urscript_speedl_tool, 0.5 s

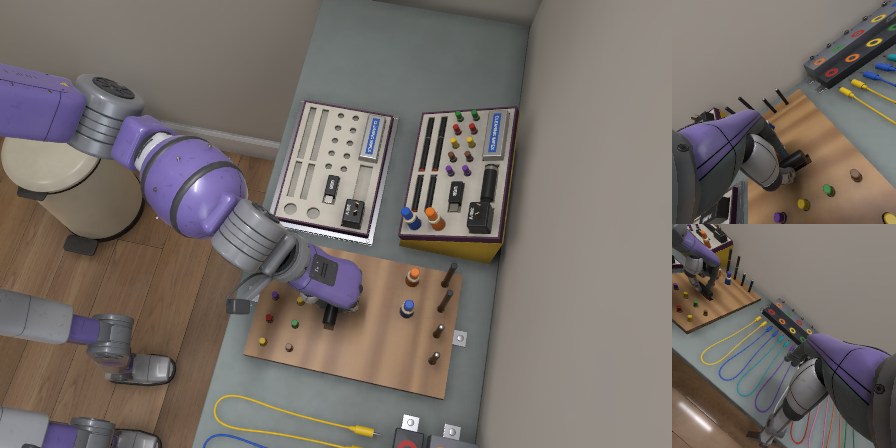R -215 785 -58, -10 99 0, 99 10 -7, 96, tips 15 -12 123, 21 106 124, 4 106 125, -13 107 122. L -18 889 230, 0 100 0, -98 0 21, 5, tips 15 -32 123, 16 -61 124, 7 -43 69, -10 -40 61. Base. Camera 914, -1 93 37, 100 2 0

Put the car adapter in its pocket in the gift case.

speedl(in_tool([0.000, 0.000, 0.000, 0.00, 0.00, 0.00]), a=5) # right
rq_move(0) # right
set_thumb([0.000, 0.000, 0.000]) # right
set_index([0.000, 0.000, 0.000]) # right
set_middle([0.000, 0.000, 0.000]) # right
set_ring([0.000, 0.000, 0.000]) # right
speedl(in_tool([-0.144, -0.003, -0.111, -0.01, -0.08, 0.00]), a=5) # left
rq_move(255) # left
set_thumb([0.000, 0.000, 0.000]) # left
set_index([0.000, 0.002, 0.000]) # left
set_middle([0.000, -0.001, -0.010]) # left
set_ring([0.000, -0.002, -0.008]) # left
set_base([0.000, 0.000, 0.000])
